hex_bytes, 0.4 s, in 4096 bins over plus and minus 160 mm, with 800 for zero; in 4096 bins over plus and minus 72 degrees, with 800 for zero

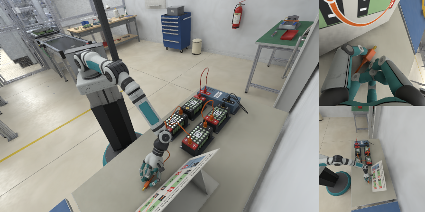R -158 783 347, -45 68 -58, -79 0 61, 26, tips 0 -32 146, -14 5 113, 9 13 147, -8 12 147, 21 7 89. Base. Camera 805, -7 64 77, 99 12 0

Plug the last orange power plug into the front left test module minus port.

7D77E883580080A7FCD668008008008008008008008008007F97F37FE800800800800800800
